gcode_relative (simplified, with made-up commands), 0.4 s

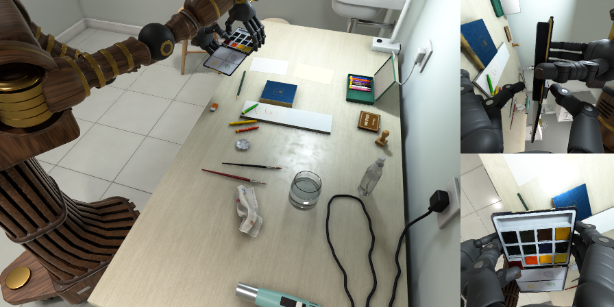R 780 -103 1048, 15 2 -99, 32 -95 3, 115, tips 0 -68 145, 23 65 147, 0 65 147, -23 65 147. L 728 -71 1028, 33 -94 1, -17 -5 98, 42, tips 0 31 144, 23 -103 129, 0 -29 146, -23 -98 133. Camera 131 -940 1599, 38 55 -74, 82 -58 -1

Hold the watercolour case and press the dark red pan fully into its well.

T1 G91 G1 X1.8 Y3.3 Z0.0 A0.0 B0.0 C0.1 S100.3
T2 G91 G1 X2.7 Y5.7 Z-0.2 A0.0 B0.0 C0.1 S42.1
T2 M100 (ring) 0.0 1.0 0.9
